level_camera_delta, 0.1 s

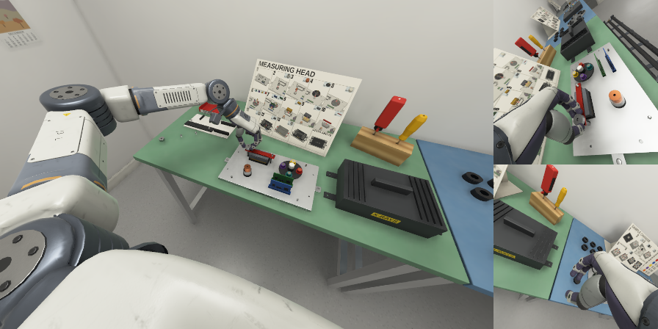R 554 318 62, 0 100 0, 57 0 82, 28, tips 15 26 125, 24 68 125, 7 68 125, -10 40 66, -21 40 59. L 6 433 473, 0 100 1, -99 0 11, 16, tips 15 -31 124, 24 -61 125, 6 -63 125, -10 -42 56, -22 -42 51. Base. Head 23 49. Camera 506, 0 76 66, 100 0 0

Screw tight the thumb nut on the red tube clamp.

R500500500500500500501t500500500i500500500m500500500l500500500 L500501500500553500485t502484495i499507498m500507497r500500501l501501501 B500500500 E499500
